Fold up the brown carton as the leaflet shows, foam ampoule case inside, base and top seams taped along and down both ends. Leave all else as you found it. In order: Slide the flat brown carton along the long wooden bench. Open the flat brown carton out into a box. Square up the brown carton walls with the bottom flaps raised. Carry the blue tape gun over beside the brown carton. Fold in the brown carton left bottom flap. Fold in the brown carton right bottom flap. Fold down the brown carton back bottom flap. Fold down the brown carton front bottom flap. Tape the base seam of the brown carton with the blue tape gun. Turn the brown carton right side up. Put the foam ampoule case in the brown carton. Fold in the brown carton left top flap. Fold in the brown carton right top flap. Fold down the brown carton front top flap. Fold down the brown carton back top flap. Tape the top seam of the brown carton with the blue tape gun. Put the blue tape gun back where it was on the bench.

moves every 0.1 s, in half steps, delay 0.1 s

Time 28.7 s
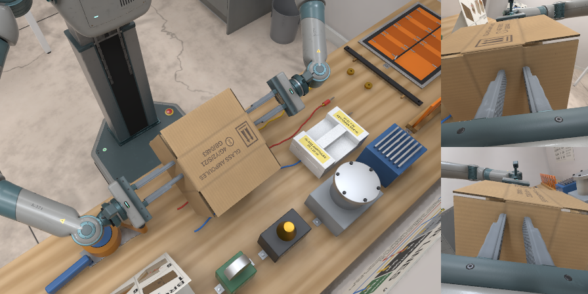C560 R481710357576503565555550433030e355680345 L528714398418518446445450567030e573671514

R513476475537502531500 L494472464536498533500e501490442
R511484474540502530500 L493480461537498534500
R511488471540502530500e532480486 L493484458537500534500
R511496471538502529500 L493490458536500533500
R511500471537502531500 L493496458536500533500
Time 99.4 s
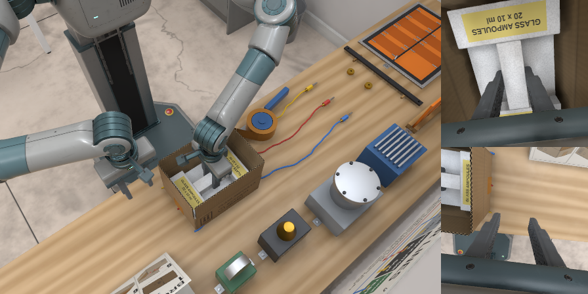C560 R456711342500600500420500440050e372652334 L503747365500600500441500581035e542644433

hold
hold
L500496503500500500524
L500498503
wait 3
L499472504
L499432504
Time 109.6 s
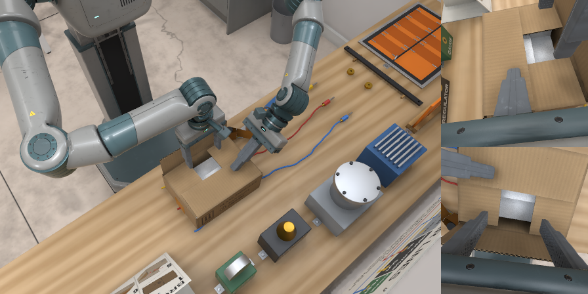C560 R497723375505600497422501437092e417663344 L520734369445572459441500580000e570663478

R505452535465448449500
R504462539462444444494e436502479
R504470542462442444500
R503478544465444446500
R502500538471454455500
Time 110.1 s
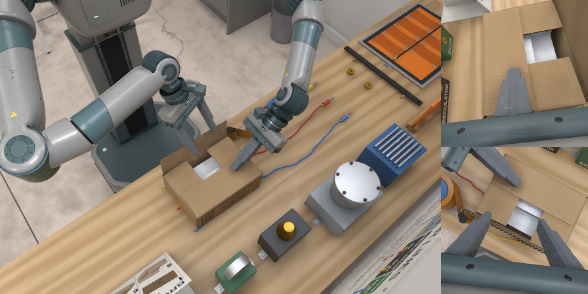C560 R499713382541589481449505414081e407661340 L520734369445573459441501580000e570663478

R502522528478464465500
R505542513485478477500
R512550496492486487500
R518546481e478524504
R526534467e486508500
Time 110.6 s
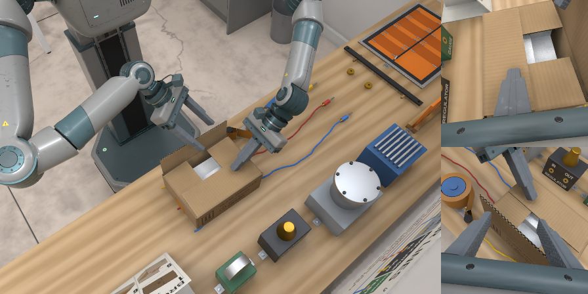C560 R500717386564574481472500404081e396671340 L520734369445573459441501580000e570663478

R532524459498500499500e495496497
R533520453
R535524451
R533532450500502500497
R529540455
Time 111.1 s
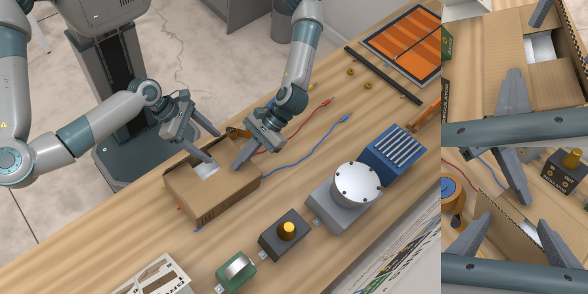C560 R506723379566573482474500404082e394671340 L520734369445573459441501580000e570663478

R525546461
R519546467
R514546473e504520508
R509540480e504518508
R505534486e505514506
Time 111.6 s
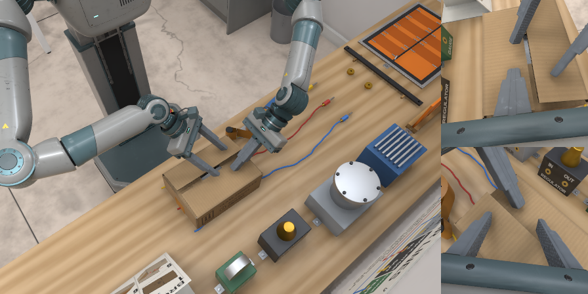C560 R510731373566573483474501403079e393675341 L520734369445573459441501580000e570663478

R502524494
hold
hold
hold
hold
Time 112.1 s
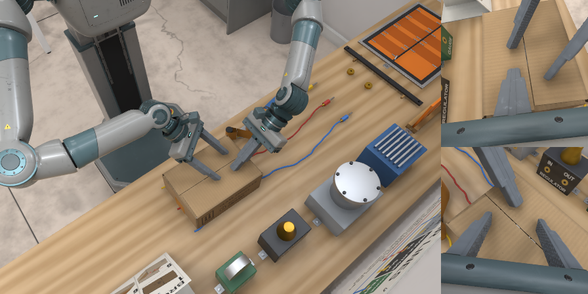C560 R511734371566573482473500404079e393676342 L520734369445573459441501580000e570663478

L515480513
L533454526
L550434537500500500500
L555432551498498503510
L555456571495496507509
L554482590493494510506
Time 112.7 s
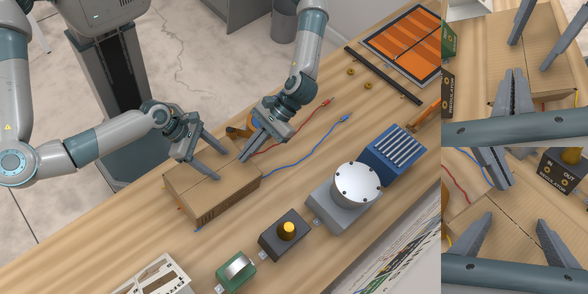C560 R511734371566573482473500404079e393676342 L526726374445573459440500580010e573659484

L552508610489492512500e517518632
L552528625487490515508e510526646
L552538635486490517500
L551544639485488518509
L552548642485488518500
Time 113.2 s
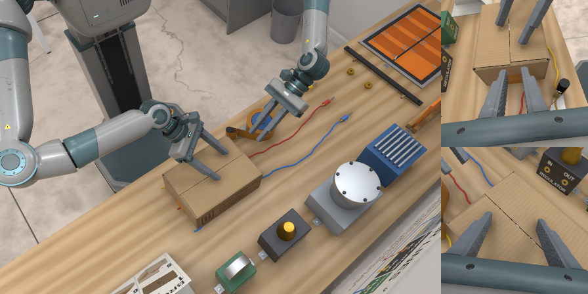C560 R511734371566573482473500404079e393676342 L537727396442565451436501577024e576661511

L551548643485488518508
L551548643484488516500
L552548642484488516509
L552548642483488517500
L549546635486488517500
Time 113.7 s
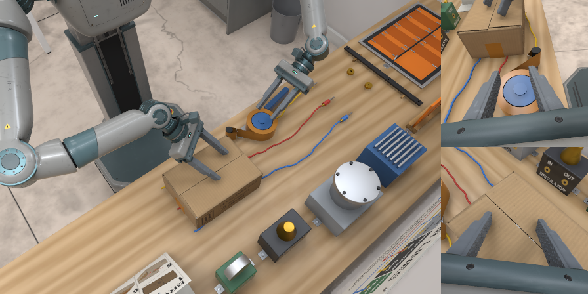C560 R511734371566573482473500404079e393676342 L548737424440552439429501571050e571667540

L536532599489492512500
hold
L506504519
hold
hold
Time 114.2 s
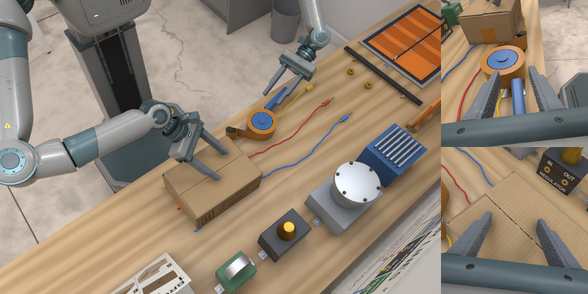C560 R511734371566573482473500404079e393676342 L554743442439542433426500567050e567668552

hold
L497526500e502512487
L498550499
L498564499
L498564499
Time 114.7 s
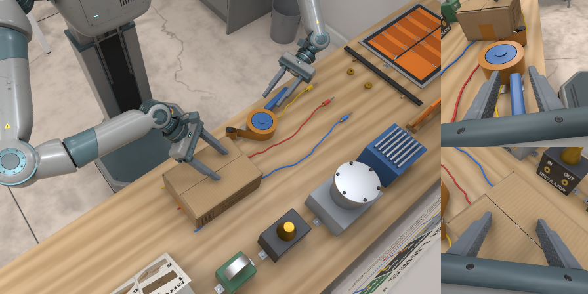C560 R511734371566573482473500404079e393676342 L555748442439542433426500567050e567669551

L497558500
L497548500
L498532499
hold
hold
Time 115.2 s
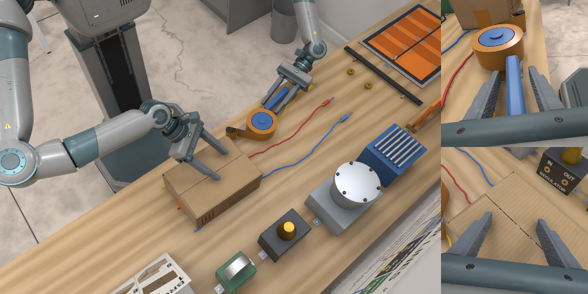C560 R511734371566573482473500404079e393676342 L555758442439542433426500567050e566676547

L499500502500498500460
L499500502500500500460
L500498500500500500465
hold
hold
hold
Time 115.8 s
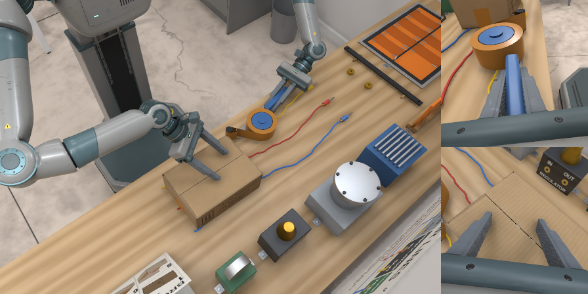C560 R511734371566573482473500404079e393676342 L555758443439542433426500567022e565677547

L498496499
L498476499
L498454499
L498426499
L498412499496500502500
L498428499
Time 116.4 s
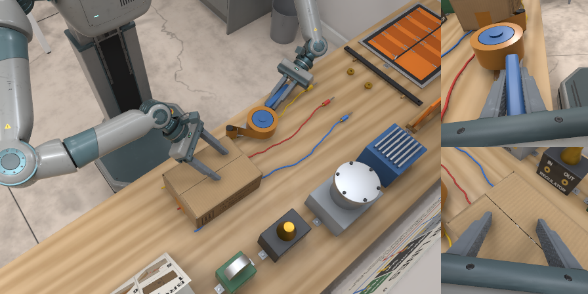C560 R511734371566573482473500404079e393676342 L555753442440544433426500567022e566673549

hold
hold
hold
hold
hold
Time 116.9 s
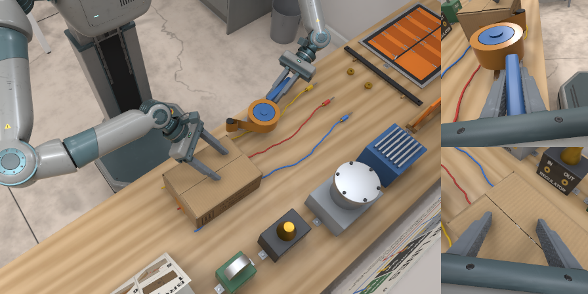C560 R511734371566573482473500404079e393676342 L555745442440543433426500567022e567668552

hold
L497496500496500502500
L498496499
hold
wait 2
L516462470486510478500
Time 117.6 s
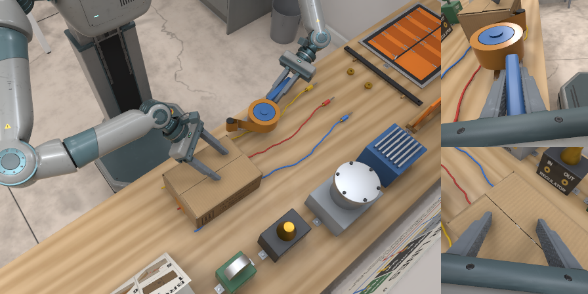C560 R511734371566573482473500404079e393676342 L555745442439542433426500567022e567668552

L535428444474522457500e517472475
L551398421465530439500e524464466
L555388414461534434500e523464465
L551384414459534430500e520472465
L543380418458532431500
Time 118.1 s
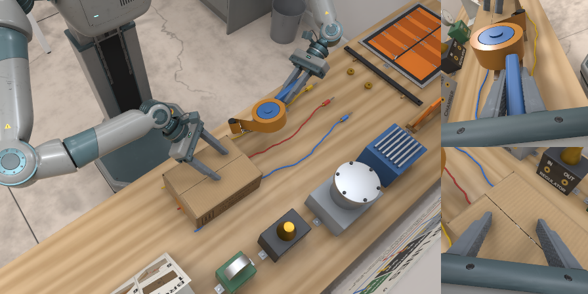C560 R511734371566573482473500404079e393676342 L562730431444551435444534575022e570663548

L533378423458532431500
L525376427458534431500
L517378431459534430500
L510378434459534430500
L499382438458534431500
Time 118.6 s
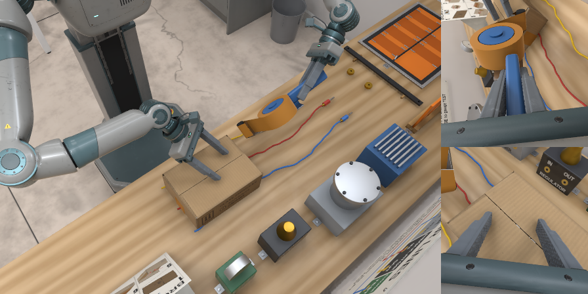C560 R511734371566573482473500404079e393676342 L569707416455559432490572569022e573657542

L490386444460534432500
L479394446463532435500
L468404445469530439500e513472465
L452420437479524446500e515472447
L437436426491520454500e518474422
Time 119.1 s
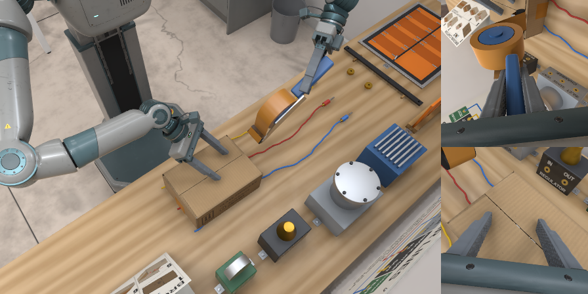C560 R511734371566573482473500404079e393676342 L566686404468560427541578547022e575652538

L422454416502512462500e518480391
L411464408509508470500
L404472403514502473500
L403476402516502474500
L401476401517500475500
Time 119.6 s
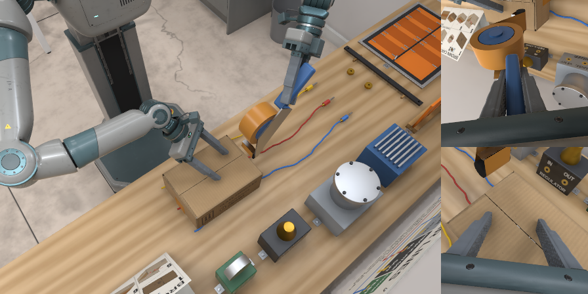C560 R511734371566573482473500404079e393676342 L550679387480571432563562547022e579647518

L401476401517500475500
L401476401517500475500
L400478403517500475500
L396482407518500474500
L393488412518500474500e424436324
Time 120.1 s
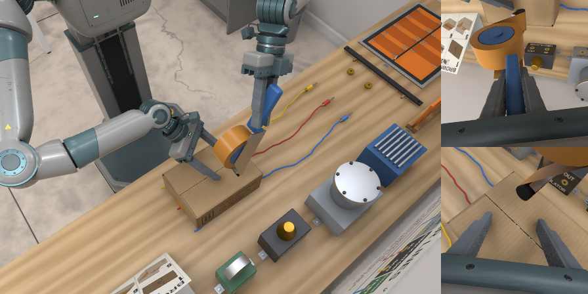C560 R511734371566573482473500404079e393676342 L531675367495582443573542554022e575639482

L388496419517500475500e412440333
L385502424517500475500e399450338
L384508428517500475500
L383510430517500475500
L380510430517500475500
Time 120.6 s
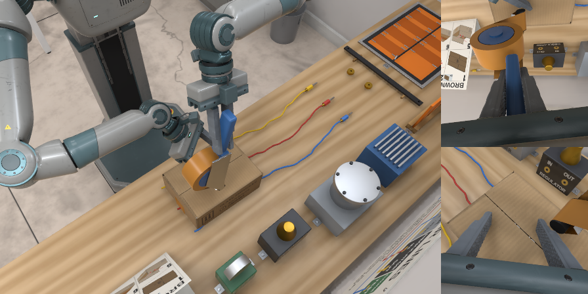C560 R511734371566573482473500404079e393676342 L508676351511589455579520558022e557628448

L379512432517500475500
L380512435516500477500
L382516439513502478500
L386522449510502482500
L390530462508502486500
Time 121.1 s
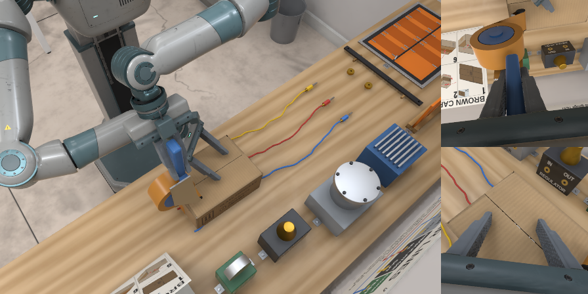C560 R511734371567572482473500404079e394676342 L484679337527591467580498560022e528622423

L394540474
L401544484502500497500
L430532492
L462516498
L487504501
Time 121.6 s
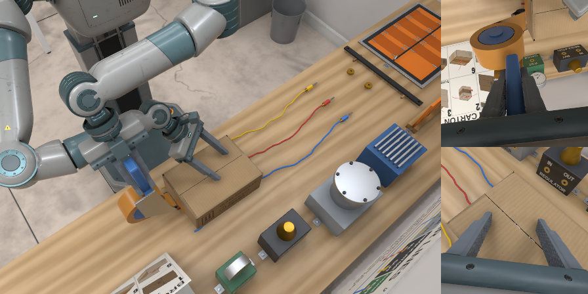C560 R511734371567572482473500404079e394676342 L465687332531590470580492559022e506625412

hold
hold
L500496503501500498500
hold
L500496503
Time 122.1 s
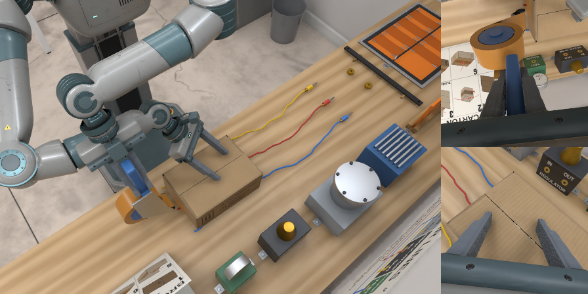C560 R511734371567572482473500404079e394676342 L464688332531590470580492559022e504625412

hold
hold
hold
L502496504
L504498505
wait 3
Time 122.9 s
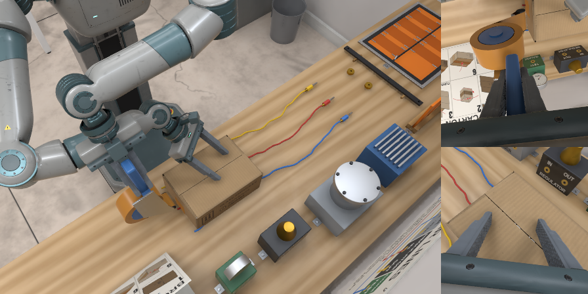C560 R511734371567572482473500404079e394676342 L465688332532590470580492559022e504625412

L504518505502500501500
L509540509
L512556511
L514560512
L514550512
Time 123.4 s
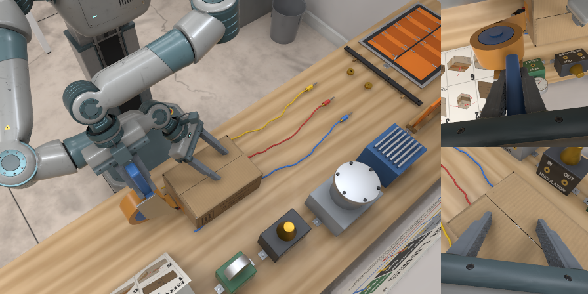C560 R511734371567572482473500404079e394676342 L466694333531590471580491559022e506628412

L514542515
L514526515
L514514515
L515506513
L515500513
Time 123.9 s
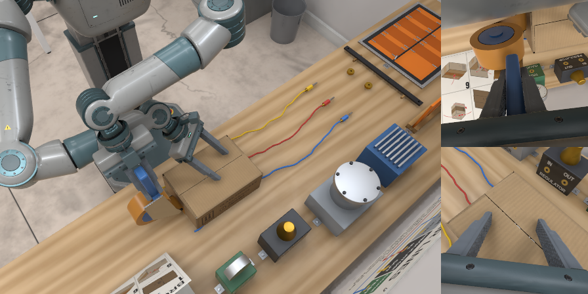C560 R511734371567572482473500404079e394676342 L469702335531590471580491559022e509633413

L515498513
L517498514e512510504
Le504510501
hold
hold
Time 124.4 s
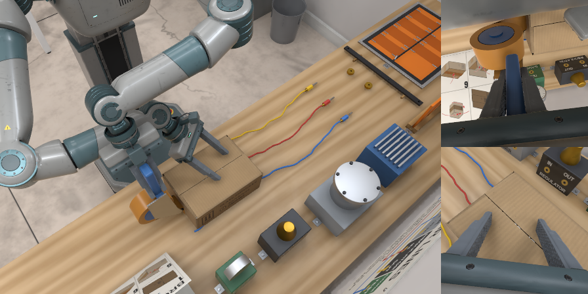C560 R511734371567572482473500404079e394676342 L470702337529591469580495559022e514634415

hold
hold
L508484506
L508470506
L507458505
L505454506
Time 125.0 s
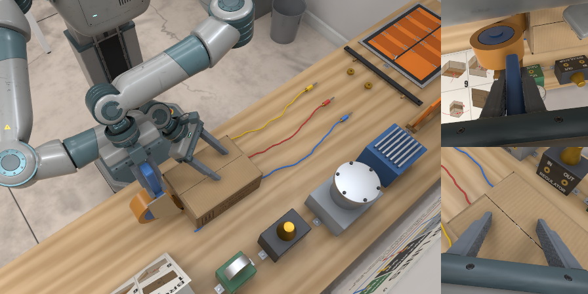C560 R511734371567572482473500404079e394676342 L471701337528591469580495559022e514634415

L505454506
L504452505
L500452503
L500450500
L502456504
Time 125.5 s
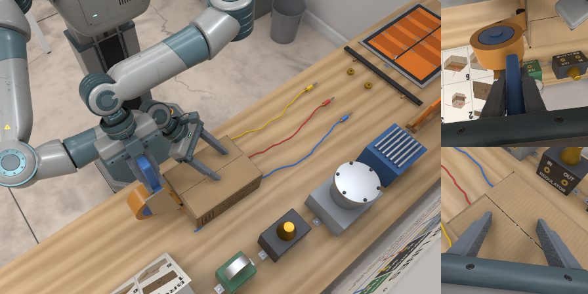C560 R511734371567572482473500404079e394676342 L470692336529591469580495559022e514628415

L509464509
L512476511503500495500
L514490512505500493500
L507510507507500490500
L499526502508500489500
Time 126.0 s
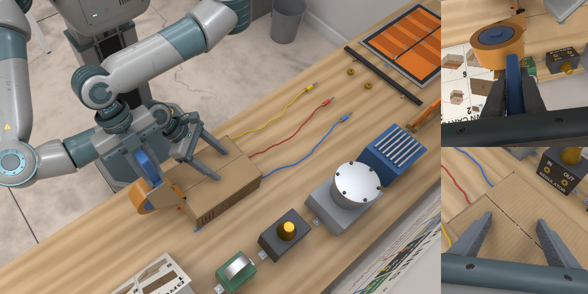C560 R511734371566572482473500404079e393676342 L472686337533590472580489559022e512624414

L504526505
L515516513
L527512521500500500500
L536510525
L536510525
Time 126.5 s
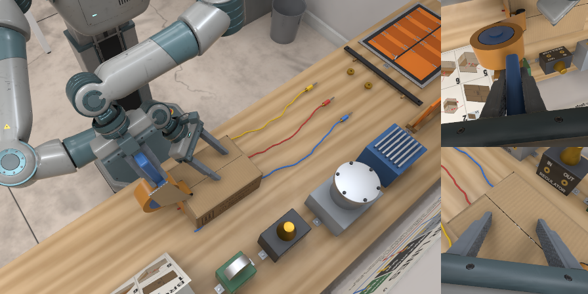C560 R511734371567572482473500404079e394676342 L473689339539589476579481558022e509624413

L534510524
L525508517
hold
hold
hold
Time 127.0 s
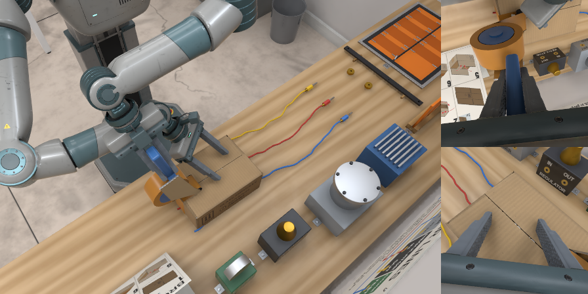C560 R511734371567572482473500404079e393676342 L479689343539589476579481558022e515624416

L503508502
hold
R498508499500502503489 L503508502497500505500
R493486503500506503500 L509504509495500507500
R484462508500510503464 L515500513493500510500
R465452532500510503500 L523498519491500513500
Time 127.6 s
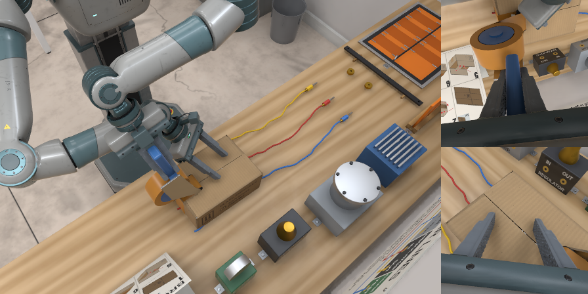C560 R510734371566573481472500404053e393676342 L480689343539589476579481558022e516624416

R444456551499508504477e496490495 L529496525488500514500e567518533
R428472564500504507500e488496496 L535498530487500515500e574520540
R424486559501500508494e479496495 L540498533488500516500
R431494535503492510500e464484489 L550500540487500518500
R442500506502486511496 L558500546485500521500
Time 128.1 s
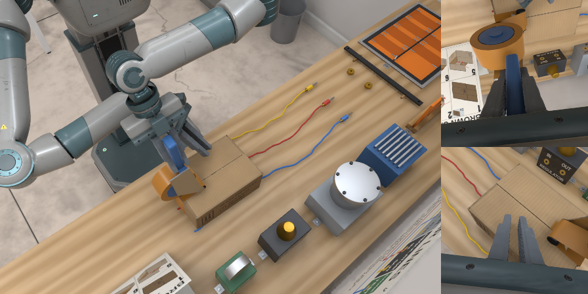C560 R499727380563575479469500405013e392675341 L486687348531590470580492559022e528625422

R453502484502482511500 L565500551484500523500
R457502474502480511500 L568502553484500523500
R458504473504478512500 L570504554485500521500
R457502470504478512491 L570504554485500521500
R461504472502478511500 L568504553486500520500
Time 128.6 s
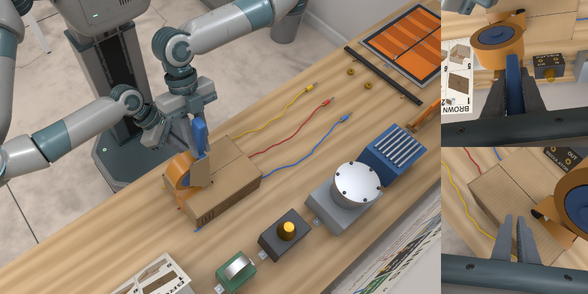C560 R489728377559580488481499402000e381668338 L498686357517590460580511559022e548628438

R468504475502480511500e460456487 L566506552486500520500
R479506481500482510500e478460489 L560508550487500518500
R489504485501484508500 L557510548488500516500
R495506487501486508500 L554512545490500515500
R496506488500486507500 L552512541490500515500
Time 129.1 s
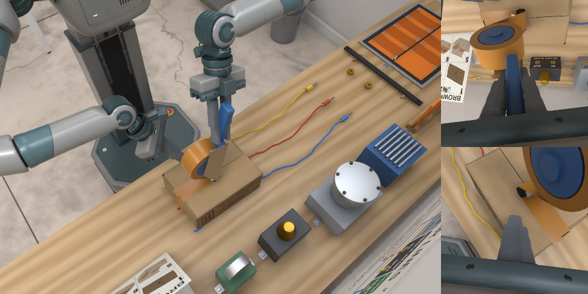C560 R484729372554584496494500400000e374660336 L510686366505587451578528556022e564635459

R498506489500486507500 L550514540490500515500
R498506489500486507500 L552514541491500513500
R499506487500486507500 L552514541491500513500
R498506489500486507500 L552512541491500513500
R498506489500486507500 L552512541491500513500
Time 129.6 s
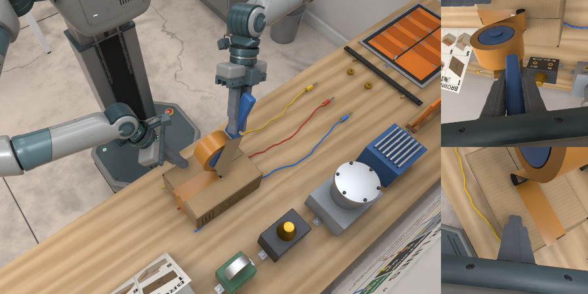C560 R484730369550587502504500400000e374656335 L520687373494582443574542553022e573641478

R500506490500488507500 L552512541491498513500
R500508493 L550514540491498513500
R498510499 L547518541491500513500
R497512500 L547518541490500515500
R497512500 L547520541491500513500
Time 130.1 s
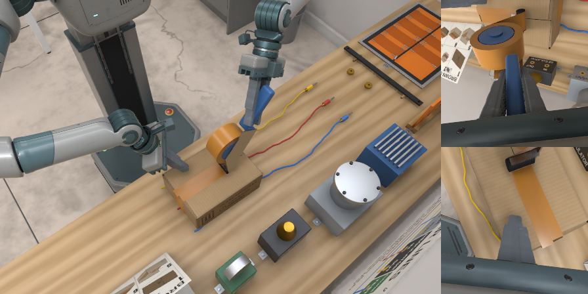C560 R484732368547588505510500401000e375654334 L530690380485576437568555549022e577647497

R497512500 L548520539491498513500
R499510502 L548520539491500513500
R499510502 L548522539491500513500
R499510502 L548522539491500513500
R499510502 L547522538491498513500
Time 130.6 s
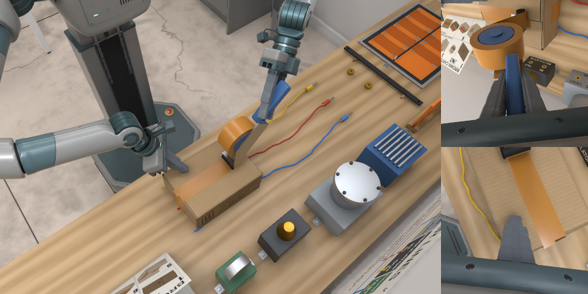C560 R484735368546588505510500401000e375655335 L540693387475567430560567543022e578652515

Re506498499 L547524538491498513500
L548524536491498513500
L547526533489500512500
L547528533489500512500
L547528533489498512500
